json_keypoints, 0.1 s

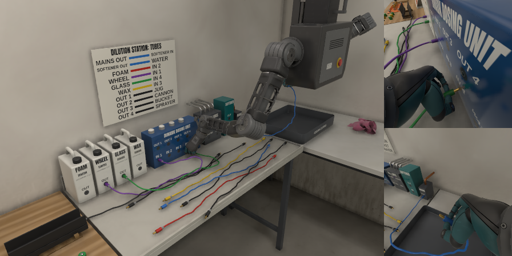R 323 -394 275, -22 41 -89, 97 10 -20, 1, tips 21 36 106, 18 59 107, 6 46 63, -10 44 56. L 482 365 21, 38 -32 -87, -2 -94 34, 2, tips 19 -34 106, 21 -57 108, 6 -46 62, -10 -44 55. Base. Camera -599 1339 789, 68 -62 -39, -68 -73 -3
{"right": {"points": [349.9, -443.0, 381.4, 312.5, -395.2, 277.3, 333.3, -393.0, 273.1], "thumb": [20.8, 36.0, 105.8], "index": [18.2, 59.0, 107.4], "middle": [6.4, 45.7, 62.6], "ring": [-10.1, 43.5, 55.8]}, "left": {"points": [435.5, 403.5, 125.2, 481.3, 354.4, 25.1, 481.7, 375.1, 17.5], "thumb": [18.8, -34.2, 106.0], "index": [20.5, -56.9, 107.7], "middle": [6.4, -45.7, 61.8], "ring": [-10.2, -43.9, 54.9]}, "base": [0.0, 0.0, 0.000]}

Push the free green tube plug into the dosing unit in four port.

{"right": {"points": [350.3, -443.1, 381.8, 313.7, -395.3, 277.5, 333.2, -393.3, 273.5], "thumb": [20.8, 44.3, 101.7], "index": [19.9, 50.1, 102.7], "middle": [6.4, 45.7, 62.7], "ring": [-10.6, 43.5, 55.3]}, "left": {"points": [437.3, 402.4, 131.4, 483.4, 354.3, 31.1, 483.8, 373.1, 24.2], "thumb": [20.8, -48.3, 98.9], "index": [21.8, -43.4, 98.7], "middle": [6.4, -44.7, 62.7], "ring": [-10.2, -42.9, 55.9]}, "base": [0.0, 0.0, -0.001]}
